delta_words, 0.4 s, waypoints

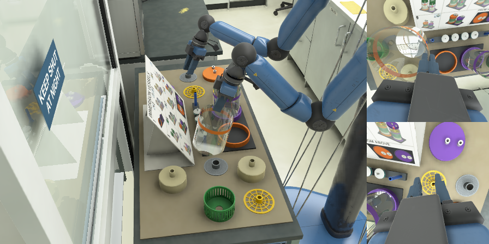R -20 877 1418, -38 91 -16, -42 -2 91, 32. L 82 765 987, -33 94 9, 20 -2 98, 4. Base. Camera 1026, -3 64 77, 100 5 0

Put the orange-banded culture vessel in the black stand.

R right 0 L right 83 down 25 away 117 tipaway 1 cw 12 tipright 1 close 4 B500500500
